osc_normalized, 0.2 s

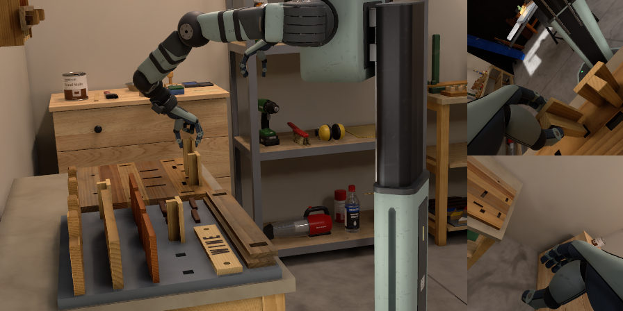R 467 -351 274, 1 0 -100, 98 18 1, 50, tips 13 8 105, 18 71 106, 3 71 105, -10 72 102. L 497 52 121, 2 -2 -100, 75 66 0, 27, tips 13 -19 104, 20 -58 105, 6 -59 105, -8 -36 47. Base. Camera -515 1731 540, 45 -86 -23, -89 -45 -5

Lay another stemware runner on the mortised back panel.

[0.000, 0.000, 0.000, 0.000, 0.000, 0.000, -0.24, 0.000, 0.000, 0.000, 0.000, 0.000, 0.000, 0.000, 0.000, 0.000, 0.000, 0.000, 0.000, 0.001, 0.005, -0.054, 0.000, 0.000, -0.014, 0.69, 0.000, 0.000, 0.000, 0.000, 0.000, 0.000, 0.000, 0.000, 0.000, 0.000, 0.000, 0.000, 0.000, 0.000, 0.000]
